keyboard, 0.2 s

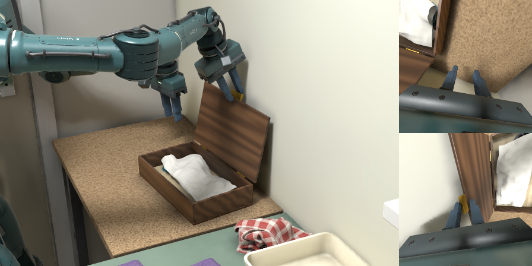R 65 606 1521, 35 92 20, -79 40 -46, 22. L -96 734 1690, 10 99 5, -60 2 80, 36. Base. Camera 841, -1 43 91, 100 3 0

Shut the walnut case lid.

R> a10 f2 s6 i1 l1 x6
